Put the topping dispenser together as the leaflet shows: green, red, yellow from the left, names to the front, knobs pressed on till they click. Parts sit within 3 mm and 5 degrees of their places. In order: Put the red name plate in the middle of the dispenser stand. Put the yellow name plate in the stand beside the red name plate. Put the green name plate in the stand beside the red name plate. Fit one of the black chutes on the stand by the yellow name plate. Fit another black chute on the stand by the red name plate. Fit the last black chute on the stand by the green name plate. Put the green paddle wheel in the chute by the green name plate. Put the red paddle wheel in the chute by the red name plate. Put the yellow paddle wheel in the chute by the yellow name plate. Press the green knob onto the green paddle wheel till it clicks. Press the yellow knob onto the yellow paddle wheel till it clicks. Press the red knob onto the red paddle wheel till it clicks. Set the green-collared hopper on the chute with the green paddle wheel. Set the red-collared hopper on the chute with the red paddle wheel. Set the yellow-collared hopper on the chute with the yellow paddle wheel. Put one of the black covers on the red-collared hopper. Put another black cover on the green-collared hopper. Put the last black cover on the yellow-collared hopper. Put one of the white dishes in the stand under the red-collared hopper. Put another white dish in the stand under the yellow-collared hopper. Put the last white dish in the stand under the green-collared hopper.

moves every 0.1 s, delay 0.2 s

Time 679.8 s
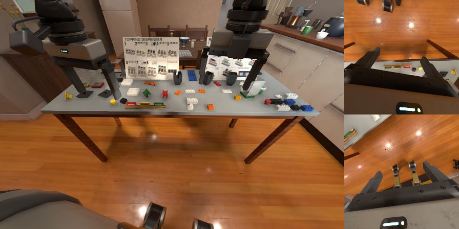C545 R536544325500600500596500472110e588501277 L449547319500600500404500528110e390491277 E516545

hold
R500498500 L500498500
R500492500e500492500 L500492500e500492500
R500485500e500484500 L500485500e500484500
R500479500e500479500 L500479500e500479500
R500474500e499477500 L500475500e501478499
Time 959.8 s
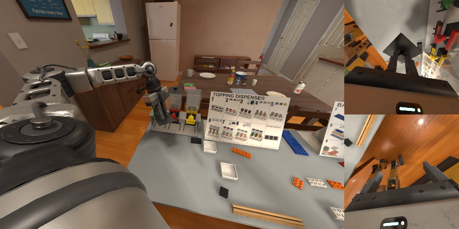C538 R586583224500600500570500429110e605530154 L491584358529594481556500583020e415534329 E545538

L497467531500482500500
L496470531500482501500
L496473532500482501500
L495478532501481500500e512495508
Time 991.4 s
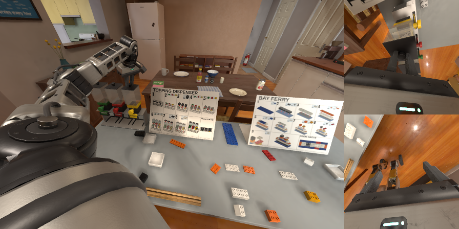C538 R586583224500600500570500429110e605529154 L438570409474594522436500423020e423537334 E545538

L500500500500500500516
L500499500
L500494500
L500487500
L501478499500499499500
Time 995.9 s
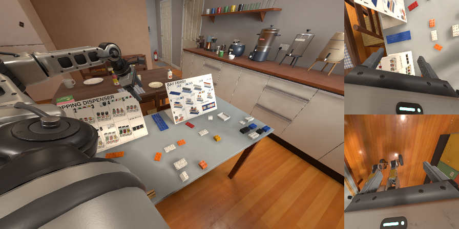C538 R586583224500600500570500429110e606530157 L460570386530591529508528404091e398523309 E545538

B500500442
R500500501 L499500500 B500500449
B500500457
L499500500 B500500466
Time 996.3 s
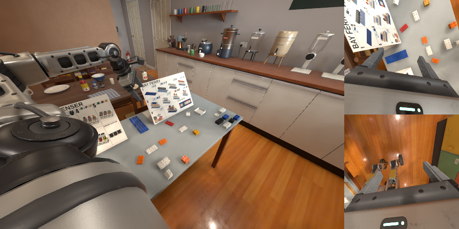C538 R586583224500600500570500429110e606530156 L460570386530591529508528404091e399523310 E545538

B500500475
L499500500 B500500485
R500500501 L498500499 B501500494
B506500500
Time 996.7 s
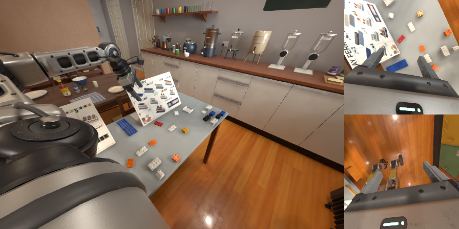C538 R586583224500600500570500429110e605529154 L459570386530591529508528404091e400523311 E545538

L500500500 B516500501
B527500500
B537500500
B546500500
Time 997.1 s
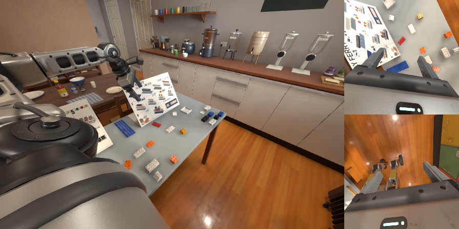C538 R587583224500600500570500429110e605529155 L459570386530591530509528405091e401523311 E545538

B553500500
B559500500
B564500500
B566500500
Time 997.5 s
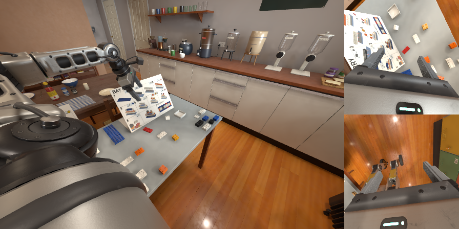C538 R587583224500600500570500429110e605529155 L459570386530591530509528404091e400523311 E545538

B567500500
B566500501
B563500501
B558500500
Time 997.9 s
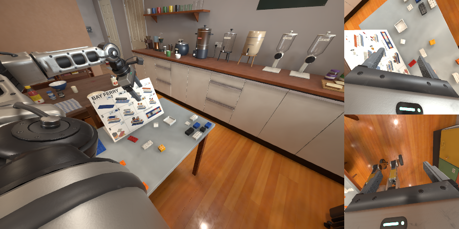C538 R586583224500600500570500429110e602529152 L459570385530591529508528404091e398523308 E545538

B552500500
B545500500
B536500500
B527500500
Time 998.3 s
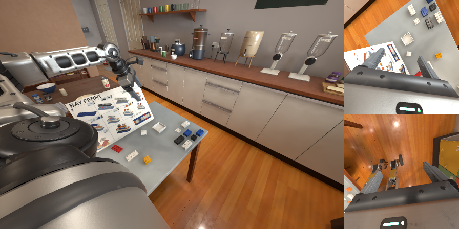C538 R586583224500600500570500429110e603529152 L459570385530591529508528404091e398523309 E545538

B516500500
hold
hold
hold
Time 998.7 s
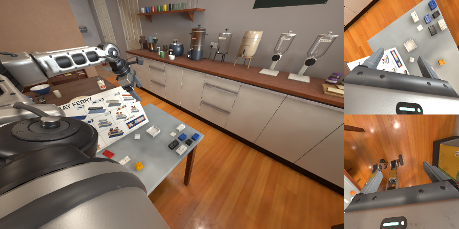C538 R586583224500600500570500429110e604529154 L459570385530591529508528404091e400523310 E545538

hold
hold
hold
hold
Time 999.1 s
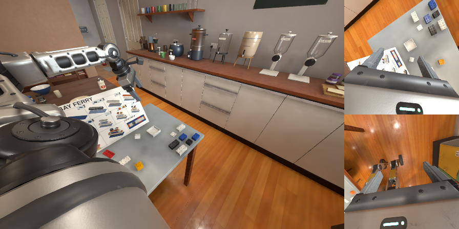C538 R586583224500600500570500429110e605529154 L459570385530591529508528404091e400523311 E545538

L501504499500499499500
L502508498500497497500
L502515496501495494500
L503522495501493491500
L504528494501490489500
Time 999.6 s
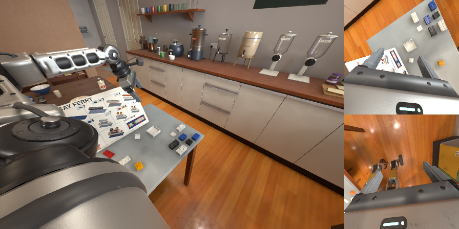C538 R586583224500600500570500429110e605529154 L459571385532590530511528405091e400523310 E545538

L505532494501489488500
L505534494501489487500
L503533494501488487500
L502532494501488487500
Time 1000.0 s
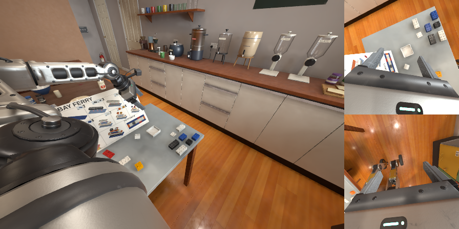C538 R586583224500600500570500429110e605529154 L461581383539585536526527407091e398521306 E545538

L502532495502489487500
L501532495502489487500
L499532496501489487500
Re500501500 L498531496501489487500e509501516
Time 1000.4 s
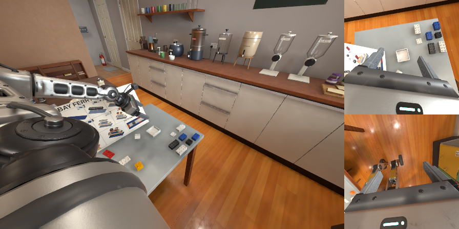C538 R586583224500600500570500429110e605529154 L462596381548576545546521414091e397521305 E545538

L497531496502488487500e512501520
Re500499500 L494532495502488487500e511510519
L493531497502489488500
L497529501501491490500
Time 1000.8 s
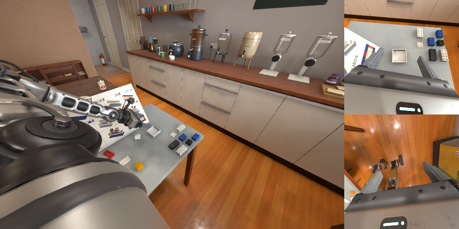C538 R586583224500600500570500429110e605530154 L462612378554563556566511425091e401523312 E545538

L500529503500493493500
L502521504501496496500
L503513504
L502506502
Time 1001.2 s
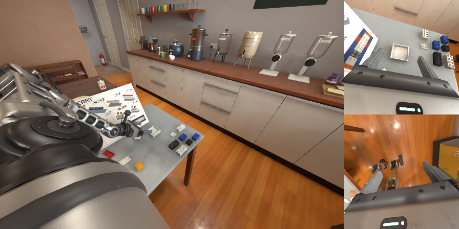C538 R586583224500600500570500429110e605530154 L460625378554554564576500435091e406531320 E545538

L501502501
hold
hold
hold
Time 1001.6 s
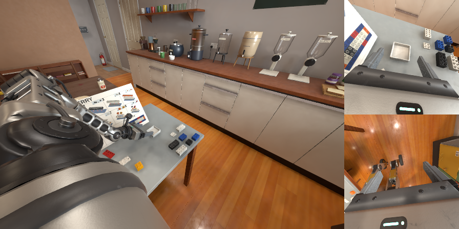C538 R586583224500600500570500429110e605530154 L461629379554553566577500436091e408534322 E545538

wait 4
L499500500
hold
hold
hold
L501503501
L503508503
L507515506
L509519508499500500500
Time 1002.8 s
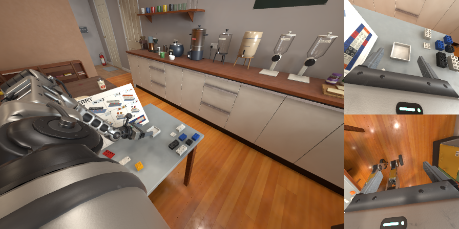C538 R586583224500600500570500429110e605530154 L461629379554553566577500436091e409535323 E545538

L508519508
L506517507
L504513505
L503509503
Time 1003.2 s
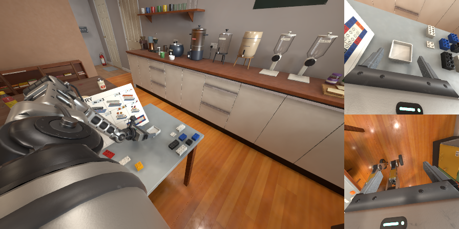C538 R586583224500600500570500429110e605530154 L464636382554553565577500436091e414541327 E545538

hold
L500501501
hold
L500500500500500500460
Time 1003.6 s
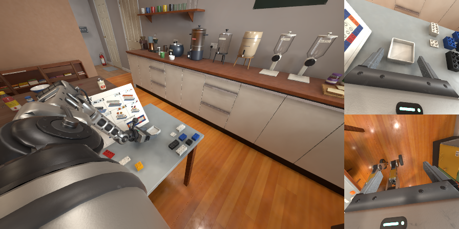C538 R586583224500600500570500429110e605530154 L465641384554553565577500436091e417544329 E545538

L501500500500500500460
L500500500500500500460
L500500500500501500490
L500500500500500500490
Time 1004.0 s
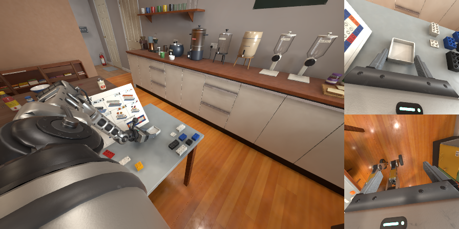C538 R586583224500600500570500429110e605530154 L465641384554553565577500436069e417544329 E545538

L500500500500500500490
hold
hold
hold
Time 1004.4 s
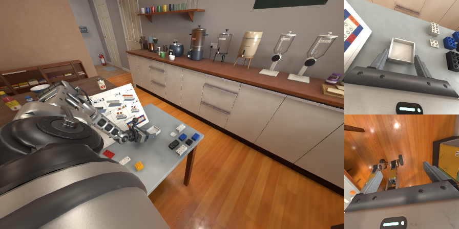C538 R586583224500600500570500429110e605530154 L465641384554553565577500436069e417544329 E545538

hold
L500494500
L500487499
L502477495
L506472487500499500500
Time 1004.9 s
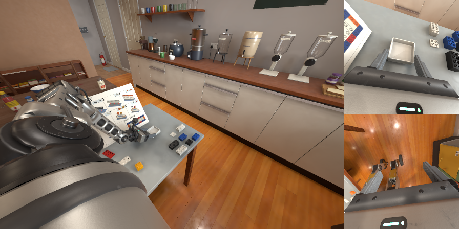C538 R586583224500600500570500429110e605530154 L465640384554553565577500436069e416544329 E545538

L513475473500498500500
L521482461
L523488455500498500500
L524491453500497500500
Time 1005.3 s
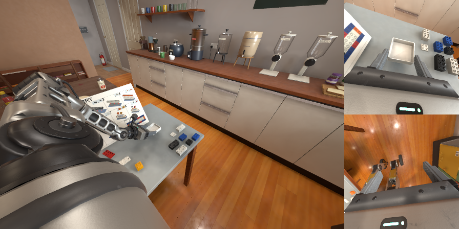C538 R587583224500600500570500429110e605530154 L467630380553554566578500437069e410536324 E545538

L525494452501497500500
L524497453501498500500
L522500457500498500500
L520501463
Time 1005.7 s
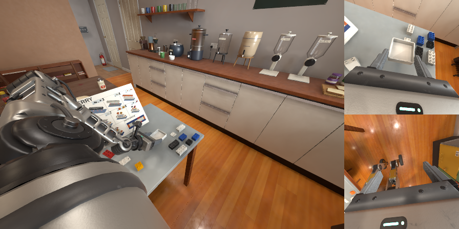C538 R586583224500600500570500429110e605530154 L479625357550553568580500440069e410536324 E545538

L514502473500499499500
L508502483
L504501492
hold
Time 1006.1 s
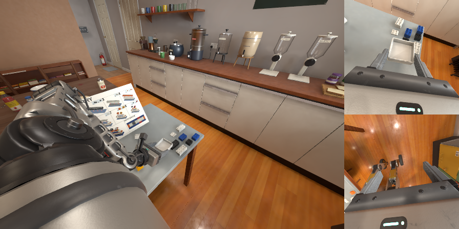C538 R586583224500600500570500429110e605530154 L487625341549553569582500442069e416545328 E545538

hold
B499500500
B495500500
B489500501
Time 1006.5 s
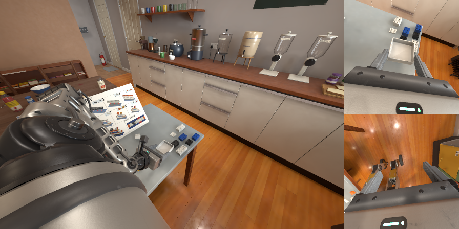C538 R586583224500600500570500429110e605530154 L488625339549553569582500442069e417546328 E545538

B481500502
B472500503
B464500503
B457500504
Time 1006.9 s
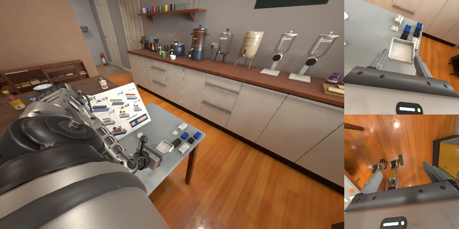C538 R586583224500600500570500429110e606529155 L487626339549553569582500443069e418546329 E545538

B451500505
B446500505
B441499505
B437499506
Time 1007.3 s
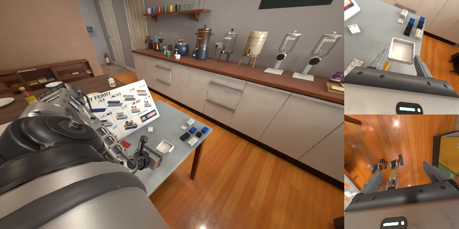C538 R586583224500600500570500429110e607530156 L488625339549553569582500442069e419546331 E545538

B433500507
B431500507
B430500506
B430499506
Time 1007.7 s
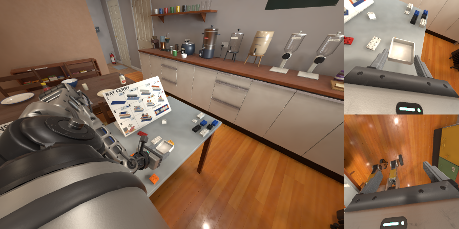C538 R586583224500600500570500429110e607530157 L488625339549553569582500443069e420546331 E545538

B430499507
B432499507
B434500506
B437500505
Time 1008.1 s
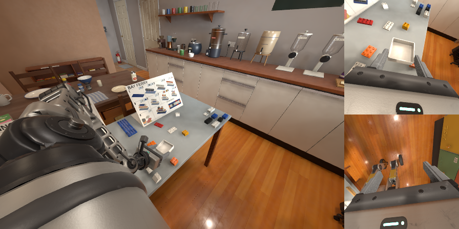C538 R586583224500600500570500429110e607530157 L488625339549553569582500442069e420546331 E545538

B442500505
B447500505
B453500505
B460500504
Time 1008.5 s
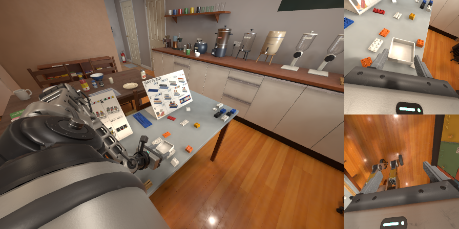C538 R587583224500600500570500429110e607530156 L488625339549553569582500442069e419546331 E545538

B467500503
B474500502
B482500502
B490500501
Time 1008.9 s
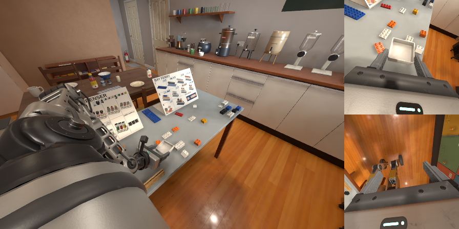C538 R587583224500600500570500429110e606530155 L488625339549553569582500442069e418546330 E545538

B497500502
B500500507
B501500514
B500500523
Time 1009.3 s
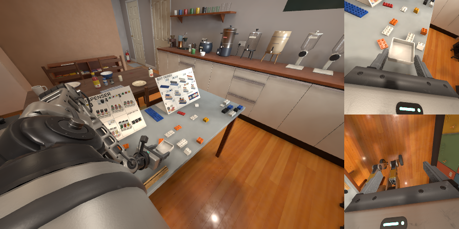C538 R586583224500600500570500429110e605530154 L488625339549553569582500442069e417546329 E545538

B499500531
L499500500500499500500 B499500539
R500500501 B500500545
R500500501 B500500552
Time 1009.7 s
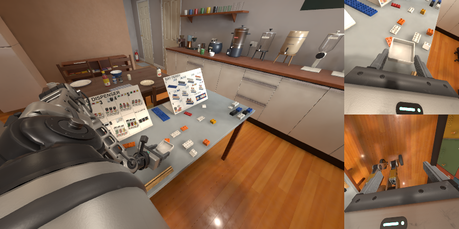C538 R586583224500600500570500429110e604530153 L488625339549553569582500443069e418546330 E545538

L500500500 B500500558
B500500564
B500500569
L499500500 B500500573
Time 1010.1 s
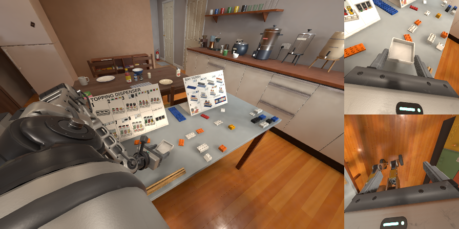C538 R586583224500600500570500429110e605529155 L487625339548553570582500443069e417546328 E545538

B500500576
B500500579
R500500501 B500500581
B500500582
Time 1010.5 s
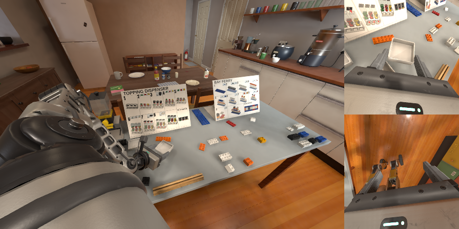C538 R586583224500600500570500429110e603529151 L487625339548553570582500443069e420546331 E545538

B500500582
B500500582
B500500581
B500500579
